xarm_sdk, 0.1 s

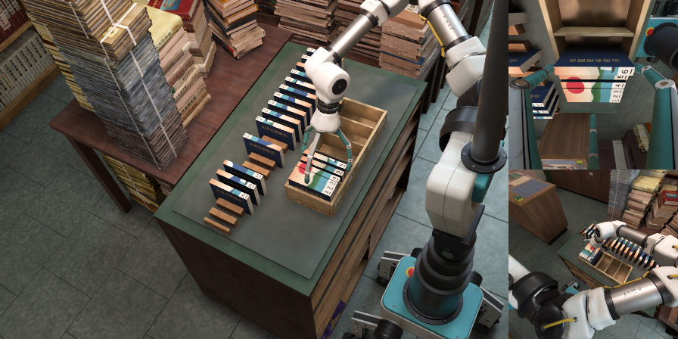R 432 -32 140, 0 35 -94, -87 46 17, 154, tips 0 -87 200, 76 45 199, -64 37 203. Base. Camera -18 717 1397, 40 -42 -81, -84 -52 -15
arm.set_servo_cartesian([432.1, -31.8, 139.5, 169.7, 17.7, -121.1])
arm.set_gripper_position(747)
arm.move_thumb(0.0, -86.7, 199.9)
arm.move_index(76.5, 45.0, 199.3)
arm.move_middle(-64.5, 37.1, 202.6)
base.move(0.0, 0.0, 0.0)

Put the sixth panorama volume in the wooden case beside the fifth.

arm.set_servo_cartesian([432.9, -31.8, 127.4, 170.1, 17.8, -121.0])
arm.set_gripper_position(672)
arm.move_thumb(0.0, -77.8, 201.9)
arm.move_index(66.4, 33.2, 202.3)
arm.move_middle(-64.8, 37.8, 202.8)
base.move(0.0, -0.1, 0.0)
